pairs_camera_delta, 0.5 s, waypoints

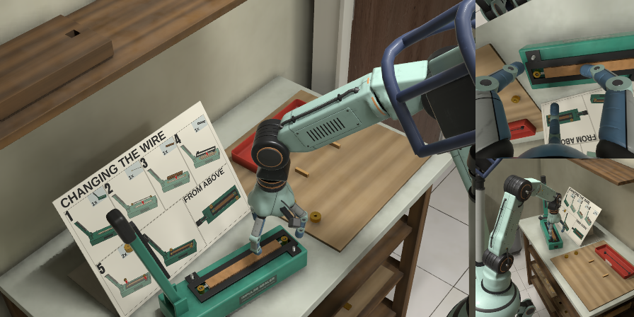R 69 158 1465, 2 74 68, -100 0 2, 96, tips 0 -61 147, 46 27 146, -47 27 147. Base. Camera 1214, -4 -74 -67

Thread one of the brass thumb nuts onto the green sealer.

position x=+52 y=-42 z=+44 rotation rx=-1.4 ry=-42.7 rz=-40.7 grip=-40 thumb thumb_x=+0 thumb_y=+18 thumb_z=+0 index index_x=-19 index_y=-11 index_z=+0 middle middle_x=+20 middle_y=-11 middle_z=+0 | base forward=+0 left=+0 turn_left=+0.0
